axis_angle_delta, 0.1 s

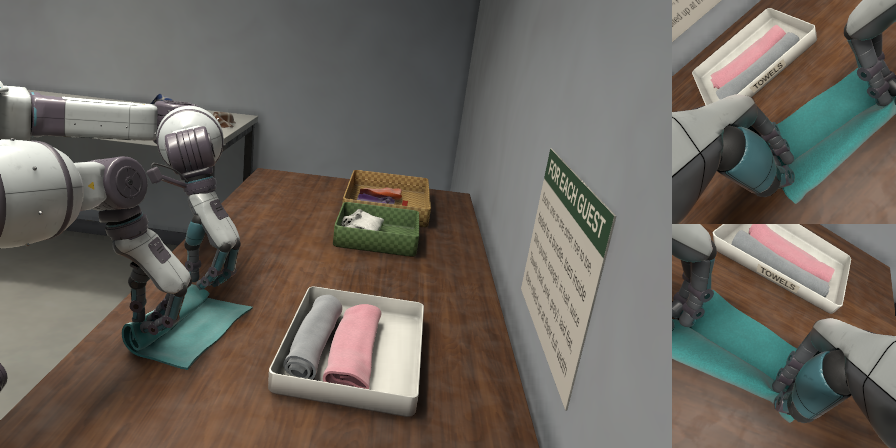R 685 -143 860, -31 10 -94, 95 -7 -32, 0, tips 19 43 153, 30 63 155, 6 64 154. L 714 38 862, -27 0 -96, -93 25 27, 4, tips 21 -46 153, 30 -70 155, 6 -70 154. Base. Camera 1093 -1069 1402, -10 94 -33, 99 14 9

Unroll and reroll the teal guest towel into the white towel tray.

right position: -0.1 0.0 0.1; gripper: 0.0; thumb: 0.4 1.5 -0.4; index: -0.1 -1.1 -0.4; middle: 0.1 -0.3 -0.1
left position: -1.0 0.2 0.5; rotation: -0.02 -1.00 0.06 8.5; gripper: 2.7; thumb: 0.0 1.3 0.0; index: 0.0 -1.3 0.0; middle: 0.0 -1.3 0.0
base: 0.0 0.0 0.0
